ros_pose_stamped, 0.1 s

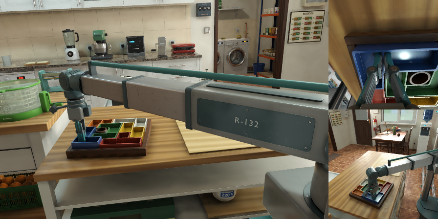R 638 -597 53, 0 0 -100, -15 -99 0, 3. Base. Camera 403 307 453, -9 -94 -33, -99 12 -5
pose: {position: {x: 0.6378, y: -0.5970, z: 0.0528}, orientation: {x: 0.997, y: -0.074, z: 0.002, w: 0.001}}
gripper: {position: 0.0034}
base: {forward: 0.0000, left: 0.0000, turn_left: 0.000}

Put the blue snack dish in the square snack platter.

pose: {position: {x: 0.6378, y: -0.5970, z: 0.0445}, orientation: {x: 0.997, y: -0.074, z: 0.002, w: 0.001}}
gripper: {position: 0.0000}
